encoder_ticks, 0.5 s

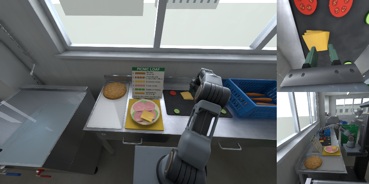R joints 27 49 62 1 67 49, 587 -268 81, 3 1 -100, -97 -23 -3, 34. Torso joints 519. Base. Camera 20 170 648, 70 3 -72, 4 -100 0
2358,2610,2755,2062,2812,2604,34,519,0,0,2048

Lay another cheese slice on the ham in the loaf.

2348,2649,2809,2063,2719,2618,34,519,0,0,2048
